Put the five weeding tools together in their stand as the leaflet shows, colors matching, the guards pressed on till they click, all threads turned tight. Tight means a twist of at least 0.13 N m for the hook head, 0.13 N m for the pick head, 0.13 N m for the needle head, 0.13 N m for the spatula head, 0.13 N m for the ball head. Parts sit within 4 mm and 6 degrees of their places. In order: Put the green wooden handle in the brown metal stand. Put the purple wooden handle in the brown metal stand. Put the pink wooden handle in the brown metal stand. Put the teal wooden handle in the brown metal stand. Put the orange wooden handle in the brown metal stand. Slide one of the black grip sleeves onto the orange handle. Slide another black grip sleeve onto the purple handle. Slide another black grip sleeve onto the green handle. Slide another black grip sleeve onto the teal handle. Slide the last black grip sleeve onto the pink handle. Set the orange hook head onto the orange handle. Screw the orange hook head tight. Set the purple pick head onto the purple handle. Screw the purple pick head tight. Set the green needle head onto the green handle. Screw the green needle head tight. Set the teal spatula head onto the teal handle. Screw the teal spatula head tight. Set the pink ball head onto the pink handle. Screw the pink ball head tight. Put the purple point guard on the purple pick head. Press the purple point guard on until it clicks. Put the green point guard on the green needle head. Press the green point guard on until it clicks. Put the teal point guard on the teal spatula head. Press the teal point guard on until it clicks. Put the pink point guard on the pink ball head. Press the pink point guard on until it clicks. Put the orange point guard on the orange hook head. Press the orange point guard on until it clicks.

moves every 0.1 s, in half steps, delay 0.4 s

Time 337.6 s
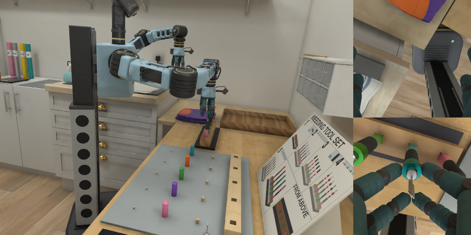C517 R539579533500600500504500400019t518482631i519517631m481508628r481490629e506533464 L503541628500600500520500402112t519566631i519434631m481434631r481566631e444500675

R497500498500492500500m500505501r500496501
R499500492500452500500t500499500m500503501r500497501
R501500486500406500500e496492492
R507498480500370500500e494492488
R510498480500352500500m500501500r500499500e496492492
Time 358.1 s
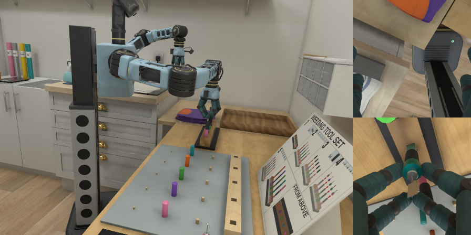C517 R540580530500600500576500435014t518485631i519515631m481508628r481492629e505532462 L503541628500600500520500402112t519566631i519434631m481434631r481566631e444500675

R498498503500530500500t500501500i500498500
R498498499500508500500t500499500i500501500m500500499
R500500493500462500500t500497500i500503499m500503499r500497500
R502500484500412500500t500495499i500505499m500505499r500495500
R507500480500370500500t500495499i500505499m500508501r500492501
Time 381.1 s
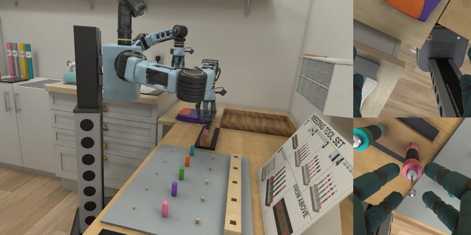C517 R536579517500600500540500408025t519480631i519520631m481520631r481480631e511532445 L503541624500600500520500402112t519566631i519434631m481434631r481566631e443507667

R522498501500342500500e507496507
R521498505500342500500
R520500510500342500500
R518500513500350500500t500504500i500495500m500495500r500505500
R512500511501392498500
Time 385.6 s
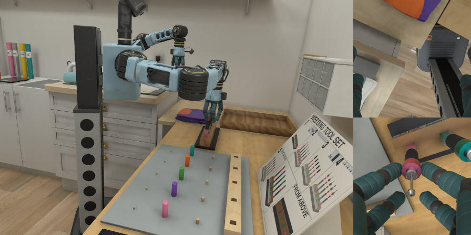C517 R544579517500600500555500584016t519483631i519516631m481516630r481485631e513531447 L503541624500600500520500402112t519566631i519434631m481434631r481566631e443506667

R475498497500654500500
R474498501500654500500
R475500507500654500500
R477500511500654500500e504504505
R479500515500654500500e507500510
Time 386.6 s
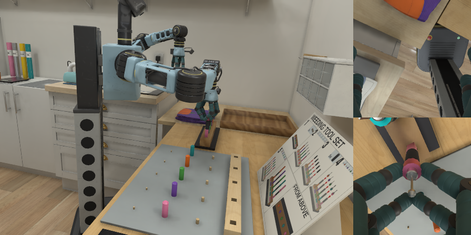C517 R536579516500600500569500427014t519485631i519515631m481507627r481494628e511532444 L503541624500600500520500402112t519566631i519434631m481434631r481566631e443507667

R497498500500516500500t500499500i500501500m500501500r500499500
Rt500497500i500503500m500503500r500497500
Rt500496500i500504500m500505500r500495500
Rm500504500r500496500
Rm500506501r500494501
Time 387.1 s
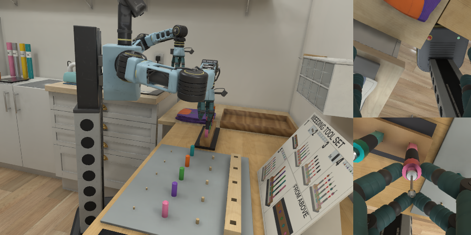C517 R535579519500600500508500400014t519484630i519515631m481507628r481493628e512532446 L503541624500600500520500402112t519566631i519434631m481434631r481566631e443507667

Rm500507502r500493502
Ri500501500m500507502r500493502
R498500499500492500500m500505502r500494502
R500500493500454500500
R503500485500408500500m500502501
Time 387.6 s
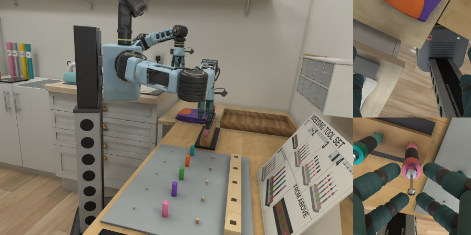C517 R535579519500600500504500400023t519480631i519519631m481512628r481488628e512532446 L503541624500600500520500402112t519566631i519434631m481434631r481566631e443507667

R507500480501370498500t500499501
R511500478500350500500
R514500481500344500500e493494490
R519498484500342500500e496492495
R520498490500342500500e500494500
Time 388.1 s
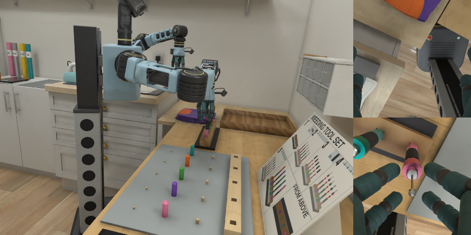C517 R535579518500600500522500402024t519480631i519520631m481519631r481480631e512532446 L503541624500600500520500402112t519566631i519434631m481434631r481566631e443507667

R522498494500342500500e504496505
R522498501500340500500e507496507
R524500505500340500500
R520500510500340500500
R518500513500350500500t500506499i500495500m500496500r500504500
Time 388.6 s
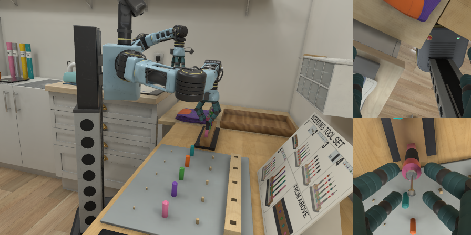C517 R538579515500600500595500469025t519479631i519520631m481520631r481480631e511531444 L503541624500600500520500402112t519566631i519434631m481434631r481566631e443506667

R510498510500394500500
Rt500506500i500495500m500496500r500504500
R499498502500480500500t500501500i500499500m500499500r500501500
R498500499500504500500t500503499i500494498m500495499r500504499
R492500494500546500500t500506497i500489495m500491496r500509496
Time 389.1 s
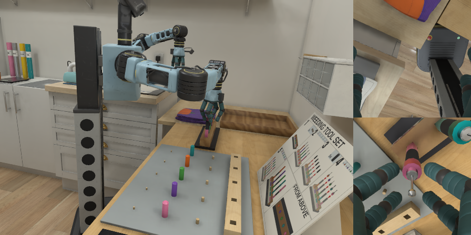C517 R543579516500600500573500568023t519480631i519519631m481519631r481481631e512531446 L503541624500600500520500402112t519566631i519434631m481434631r481566631e443507667

R488500489500592500500t500508497i500487495m500489496r500511496e493498490
R482498487500628500500t500507497e489498485
R479498488500646500500t500508497i500487495m500495498r500505498e489498485
R476498492500652500500r500503499e491498486
R475498497500654500500
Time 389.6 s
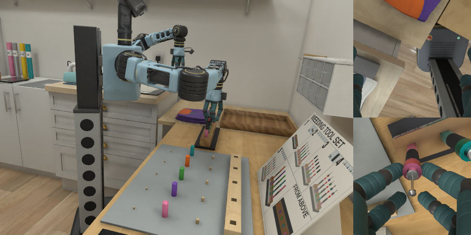C517 R543579516500600500558500581014t519485631i519516631m481512630r481487629e513532447 L503541624500600500520500402112t519566631i519434631m481434631r481566631e443507667

R474498501500654500500
R475498507500654500500
R477500511500654500500
R479500515500654500500
R484500518500654500500e509498511
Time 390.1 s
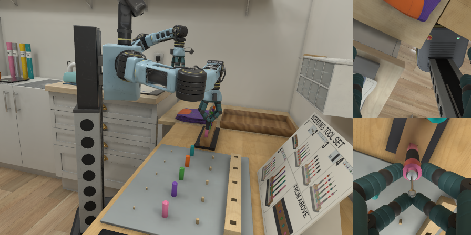C517 R540579515500600500600500502014t518485630i519515630m481507627r481493627e511531444 L503541624500600500520500402112t519566631i519434631m481434631r481566631e443507667

R489498519500648500500
R492498514500610500500
Rt500506498i500491497m500498499r500502499
R498498503500530500500t500502499i500497499m500499500r500501500
R497498500500508500500t500499500i500501500m500501500r500499500
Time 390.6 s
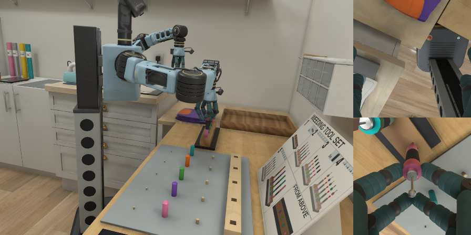C517 R536579517500600500553500415014t518485630i519515630m481507627r481493627e511532445 L503541624500600500520500402112t519566631i519434631m481434631r481566631e443507667

R500500493500462500500t500497500i500503500m500503500r500497500
R502500487500412500500t500496500i500504500m500504500r500496500
R507500480500370500500
R511498478501350498500i500501500m500506501r500494501
R514498481501344498500i500501500m500507502r500493502e493492490
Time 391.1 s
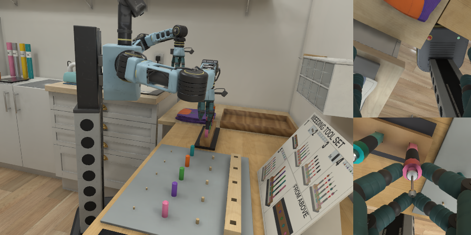C517 R535579519500600500506500400016t518484630i519516631m481507628r481493628e512532446 L503541624500600500520500402112t519566631i519434631m481434631r481566631e443507667

R517500483500342500500m500508503r500492503
R520500490500342500500t500499500
R522500494500342500500
R522498501500342500500m500502501r500498501
R522498504500342500500
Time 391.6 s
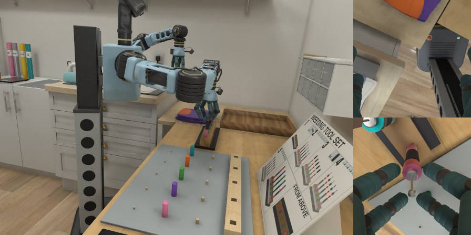C517 R537579516500600500574500432023t518480631i519520631m481514628r481486628e511532444 L503541624500600500520500402112t519566631i519434631m481434631r481566631e443507667

R520498510500342500500m500501500r500499500e513496517
R518500513500350500500t500504500i500496500m500495500r500505500e513494517
R510500510501392498500
R505500506501442498500i500496500m500495500
Rt500504500i500496500
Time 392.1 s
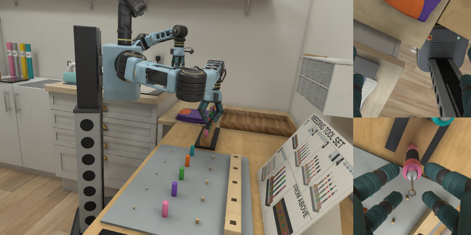C517 R541579515500600500595500532024t518479631i519520631m481520631r481480631e511532445 L503541624500600500520500402112t519566631i519434631m481434631r481566631e443507667

R498498499500504500500t500502500i500496499m500495499r500505499
R492498494500546500500t500505499i500491497m500491497r500509497
R487498488500592500500t500507497i500487495m500488495r500512495
R481500486500628500500i500488495m500491496
R478500486500646500500t500508497i500488496m500494498r500506498
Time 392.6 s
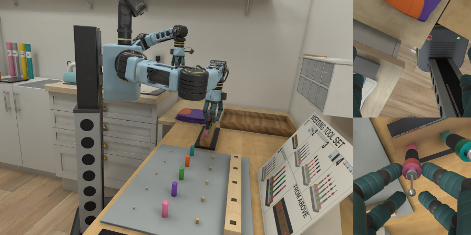C517 R544579517500600500554500584017t518484631i519516631m481515631r481485631e513531447 L503541624500600500520500402112t519566631i519434631m481434631r481566631e443507667

R476498492500652500500m500496499e493498490
R475498497500654500500m500495498e495498494
R474498501500654500500m500496498r500504498e498496499
R475500507500654500500t500506498i500489496
R477500511500654500500i500490497m500497499r500503499
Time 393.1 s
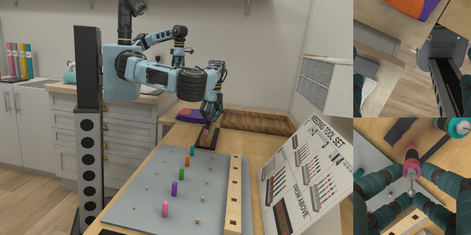C517 R542579515500600500591500542014t518485630i519515631m481506628r481494628e511532445 L503541624500600500520500402112t519566631i519434631m481434631r481566631e443507667

R479500515500654500500m500498499r500502499
R484498518500654500500
R489500519500646500500i500491496e511504515
R491500516500608500500t501505498m500498499r500502499e509498511
R496500509500564500500t500504499i500493498m500499500r500501500
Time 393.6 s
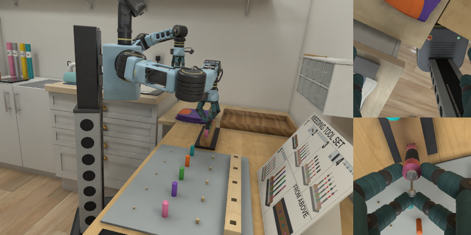C517 R537579515500600500582500443014t518485630i519515631m481506628r481494628e511532444 L503541624500600500520500402112t519566631i519434631m481434631r481566631e443507667

R498498503500530500500t500501500i500498500
R499498502500516500500t500499500i500501500m500501500r500499500
Rt500497500i500503500m500503500r500497500
Rt500495500i500505500m500505500r500495500
Rt500496500
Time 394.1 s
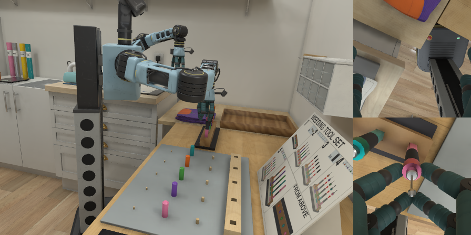C517 R535580519500600500511500401014t518485630i519515631m481507629r481493629e512532446 L503541624500600500520500402112t519566631i519434631m481434631r481566631e443506667

Rt500499500m500507501r500493501
Rm500508501r500493501
Rm500507502r500493502
R497500498501492498500t500499500m500505501
R499500492500454500500m500503501r500497501
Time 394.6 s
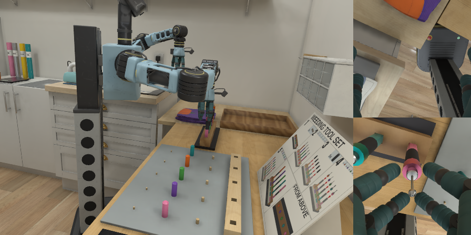C517 R535579519500600500504500400024t518480631i519520631m481511629r481489629e512532447 L503541624500600500520500402112t519566631i519434631m481434631r481566631e443506667

R502500484500408500500
R507498480500370500500
R511498478500350500500r500499500
R514500481500344500500
R517500483500342500500e496492495
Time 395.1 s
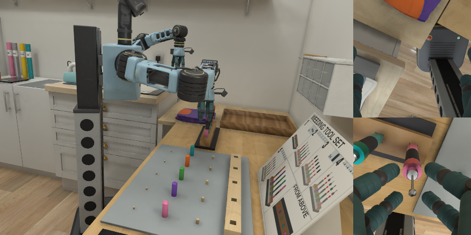C517 R535580519500600500509500400025t518479631i519521631m481519631r481481631e512532446 L503541624500600500520500402112t519566631i519434631m481434631r481566631e443506667

R520500490500342500500
R522498494500342500500
R522498501500340500500
R524498505500340500500
R520500510500340500500
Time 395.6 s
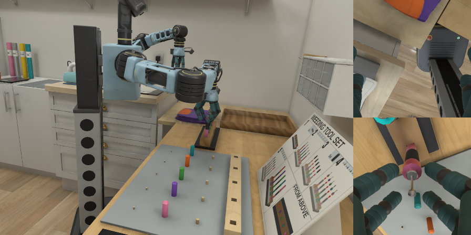C517 R537580515500600500586500449026t518479631i519521631m481520631r481480631e511532444 L503541624500600500520500402112t519566631i519434631m481434631r481566631e443506667

R518500513500350500500t500504500i500494500m500495500r500505500e513496517
R510500510500394500500
Rt500504500i500494500m500495500r500505500
R499498502500480500500t500504500r500503500
R498498499500504500500t500502499i500495498m500496498r500504498
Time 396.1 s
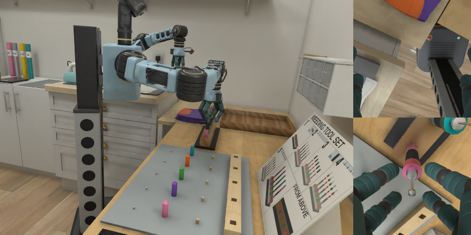C517 R542579515500600500586500551026t518479631i519521631m481520631r481480631e512532445 L503541624500600500520500402112t519566631i519434631m481434631r481566631e443507667

R492498494500546500500t500505498i500490496m500491497r500508497
R488500489500592500500t500507497i500486494m500488495r500511495
R482500487500628500500
R478500486500646500500t501508498i500487495r500506498
R476498492500652500500e491498486
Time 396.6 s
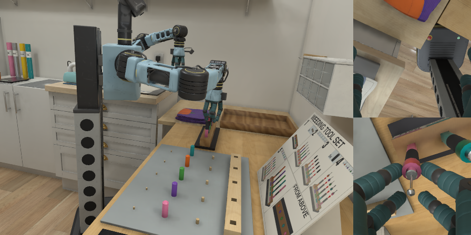C517 R543579517500600500555500584016t518484631i519516632m481514631r481486631e513531447 L503541624500600500520500402112t519566631i519434631m481434631r481566631e443507667

R475498497500654500500
R474500501500654500500
R475500507500654500500
R477500511500654500500
R479500515500654500500t500507498i500488496m500497499r500503499e505500506
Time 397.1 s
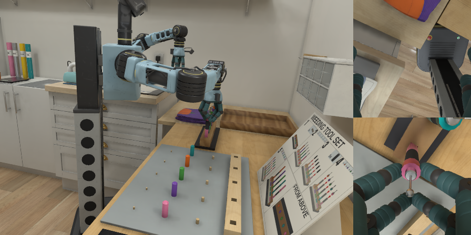C517 R541580515500600500597500523014t519484631i519514631m481506628r481493628e511532445 L503541624500600500520500402112t519566631i519434631m481434631r481566631e443507667

R484500518500654500500t500506498
R489500519500648500500i500489496m500498499r500502499
R494498515500608500500
R496498509500564500500t500504498i500492497m500499499r500501499
R496498505500530500500t500501500i500497499m500499500r500501500
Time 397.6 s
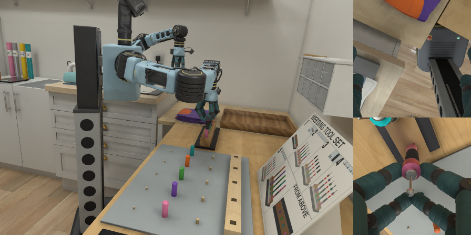C517 R536580516500600500569500428014t519484631i519514631m481506628r481493628e511532444 L503541624500600500520500402112t519566631i519434631m481434631r481566631e443507667

R497500500500508500500t500499500i500501500m500501500r500499500
R500500493500462500500t500497500i500503500m500503500r500497500
R503500485500412500500t500496500i500504500m500505500r500495500
R507498480500370500500
R511498478500350500500t500499500i500503500m500507501r500493501e491494486
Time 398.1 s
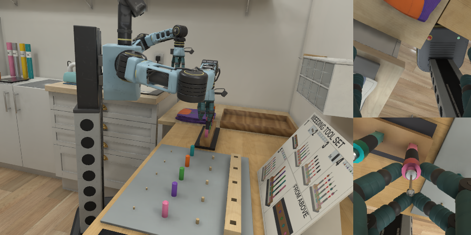C517 R535580519500600500508500400015t519484631i519515631m481507628r481493628e512532446 L503541624500600500520500402112t519566631i519434631m481434631r481566631e443507667

R514498481500344500500m500507502r500493502e494492491
R516500484500342500500m500507502r500493502e496494495
R520500490500342500500m500505502r500495502e500494497
R522498494500342500500
R523498499501342498500t500499500m500502501
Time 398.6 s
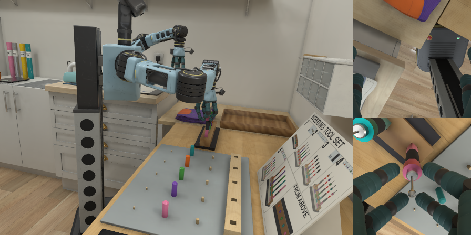C517 R536580517500600500558500418023t519480631i519519631m481512628r481487628e511532445 L503541624500600500520500402112t519566631i519434631m481434631r481566631e443507667

R522498504500342500500
R520500510500342500500r500499500
R518500513500350500500t500504500i500494500m500495500r500504500e513496517
R511500513500392500500
R505498506501442498500t500504500m500495500r500504500
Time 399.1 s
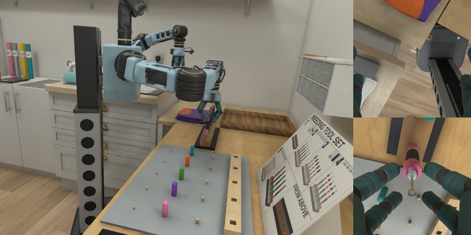C517 R540579515500600500599500511024t519480631i519520631m481519631r481480631e511531444 L503541624500600500520500402112t519566631i519434631m481434631r481566631e443507667

Rt500501500i500498499m500499500r500501500
R497498498501504498500t500504499i500493497m500495498r500505498
R493500493500546500500t500507497i500488495m500490496r500510496
R487500488500592500500t500508497i500487495m500488496r500512496
R482500487500628500500m500492497r500508497
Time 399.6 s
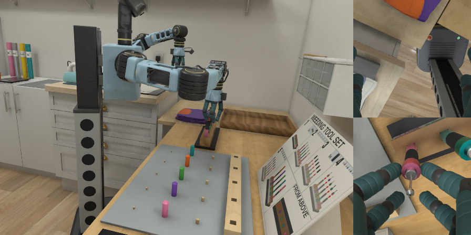C517 R544580517500600500556500583017t519483631i519516632m481515631r481484631e513531447 L503541624500600500520500402112t519566631i519434631m481434631r481566631e443507667

R477500488500646500500i500487495m500495498r500505498
R476498492500652500500t500508498e493498490
R475498497500654500500
R474498501500654500500
R475500507500654500500
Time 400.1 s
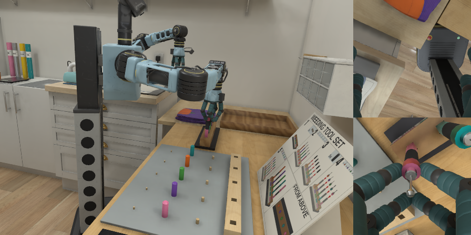C517 R542580515500600500581500559014t519484630i519514631m481506628r481493628e512531445 L503541624500600500520500402112t519566631i519434631m481434631r481566631e443507667

R477500511500654500500
R479500515500654500500t500507497i500488496m500498499r500502499e507500510
R484500518500654500500t500506497i500489496
R489500519500648500500t500506498
R492498514500608500500i500488495
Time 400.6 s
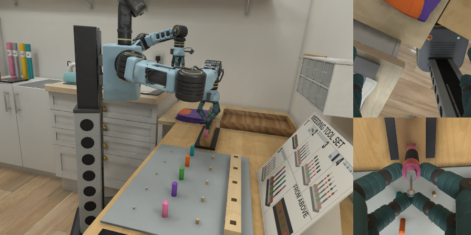C517 R538580515500600500592500461013t519485631i519514631m481506628r481493628e511532444 L503541624500600500520500402112t519566631i519434631m481434631r481566631e443507667

R496498509500564500500t500505498i500490496
R498498503500530500500t500502499i500497499m500499500r500501500
R499500502501516498500t500499500i500501500m500501500r500499500
R497500500t500497500i500503500m500503500r500497500
Rt500496500i500504500m500504500r500496500
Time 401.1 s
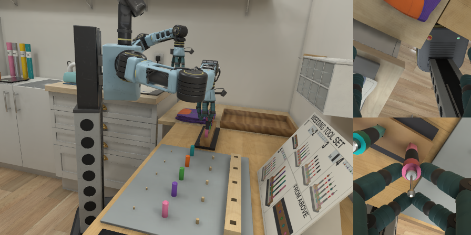C517 R535580518500600500518500402014t518484630i519514631m481506628r481493628e512532446 L503541624500600500520500402112t519566631i519434631m481434631r481566631e443507667

hold
Rt500499500i500503500m500507501r500494501
Rm500508502r500493502
R498498499m500508502r500493502
R498498499500492500500t500500501m500506502r500495502
